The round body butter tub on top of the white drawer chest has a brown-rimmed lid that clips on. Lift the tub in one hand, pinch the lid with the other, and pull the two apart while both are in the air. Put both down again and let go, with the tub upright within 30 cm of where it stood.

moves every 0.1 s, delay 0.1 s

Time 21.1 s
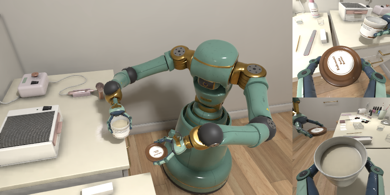C537 R475633378520534408402500479053t500467596i500532597e478637477 L505634352414551500500499600065t500538597i500462597e597630378

R470507479499527500500 L485523477500479500500
R477508483500522500500 L488520484500486500500
R484509487500515500500 L491517490499492500500
R491512491500508500500 L493515495
R497513494500504501500 L493514498500499500500
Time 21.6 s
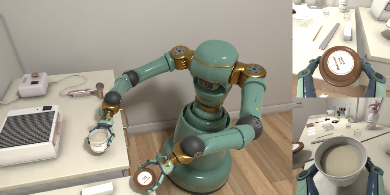C537 R458639367478533408403500523053t500467596i500532597e481638467 L497648339419551471466500594065t500538597i500462597e587633382

R500512496 L494512499
R501510498 L496510500
R502506499 L498506500
R502503500 L499503501
hold
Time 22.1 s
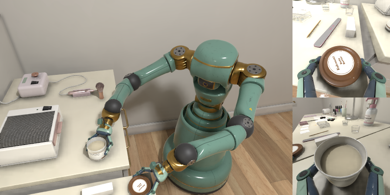C537 R457645365476533409403500525053t500467596i500532597e483640466 L494653338419551471466500594065t500538597i500462597e583634384

R501499501
hold
hold
hold
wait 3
R502498501
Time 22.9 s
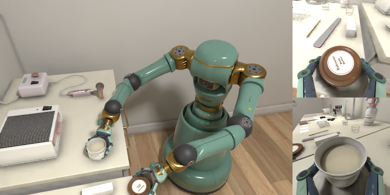C537 R457645365476533409403500525053t500467596i500532597e483640465 L493654338419551470466500594065t500538597i500462597e582634384

hold
hold
R502499501
Rt500520497i500469491 Lt500479498i500533495
Rt500507500i500489499 Lt500493501i500512501
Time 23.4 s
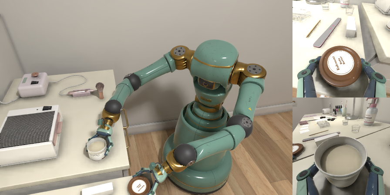C537 R457645365476533409403500525053t500467596i500532597e483640466 L493654338419551470466500594065t500538597i500462597e582634384

Rt500499500i500501500 Lt500501500i500499500
Rt500497500i500502500 Lt500503500i500497500
Rt500495500i500504501 Lt500504500i500495500
Rt500485500i500516500 Lt500510500i500489500
Rt500485500 Lt500509499i500488499
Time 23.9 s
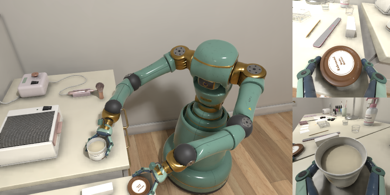C537 R457645365476533409403500525064t500462596i500537597e483640466 L493654338419551470466500594074t500543597i500458597e582634384

Rt500491500i500509499 Lt500505499i500491498
Li500499500
Li500502500
Li500503501
R502499502 L502498502
R502498505 L504496502
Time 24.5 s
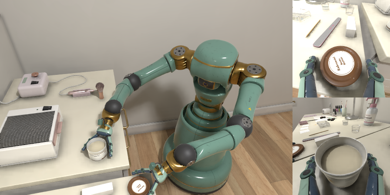C537 R457645365476533409403500525083t500450596i500549597e483640466 L493654338419551471466500594083t500550596i500450597e582634384

R504497513 L509491504
R507495522 L515486506
R510490533 L524480510
R511484540 L532475513
R511480540 L535475514
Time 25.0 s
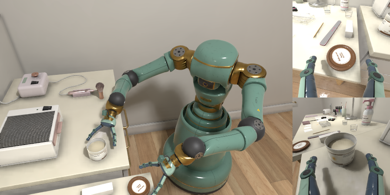C537 R460642377476533409403500525083t500450596i500549597e480641475 L501647341419551470466500594083t500550596i500450597e591633380

R510479535 L532479513
R507484524 L523486509
R505490514 L513492505
R502495507 L506496502
R501497503
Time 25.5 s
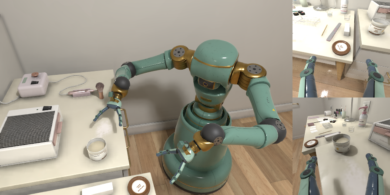C537 R464634390476533409403500525083t500450596i500549597e477637490 L513639345419551470466500594083t500550596i500450597e607632377

R501498501
L501499501
hold
hold
hold
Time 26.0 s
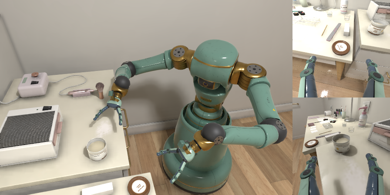C537 R464634391476533409403500525083t500450596i500549597e477637491 L513639345419551471466500594083t500550596i500450597e607632377

hold
hold
hold
hold
hold
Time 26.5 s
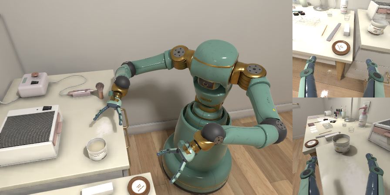C537 R464634391476533409403500525083t500450596i500549597e477637491 L513639345419551471466500594083t500550596i500450597e607632377

done
